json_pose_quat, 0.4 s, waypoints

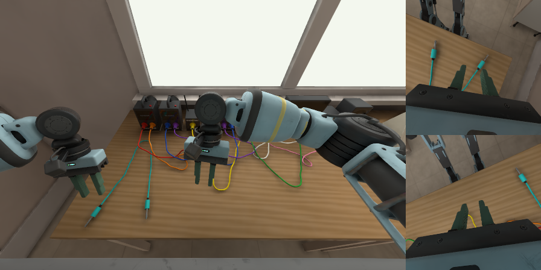R 373 -2 131, -41 7 -91, 18 98 0, 26. L 352 322 102, -41 -7 -91, -15 99 0, 34. Base. Head 0 46. Camera 191 1 502, 70 0 -72, 0 -100 0
{"right": {"position": [0.373, -0.002, 0.131], "rotation": [0.214, -0.087, -0.973, -0.017], "gripper": 0.026}, "left": {"position": [0.352, 0.322, 0.102], "rotation": [0.212, 0.074, -0.974, 0.017], "gripper": 0.034}, "base": [0.000, 0.000, 0.000], "head": [0.000, 0.798]}

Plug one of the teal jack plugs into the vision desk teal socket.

{"right": {"position": [0.372, -0.003, 0.131], "rotation": [0.212, -0.090, -0.973, -0.019]}, "left": {"position": [0.352, 0.321, 0.103]}, "base": [-0.011, 0.031, 0.000]}
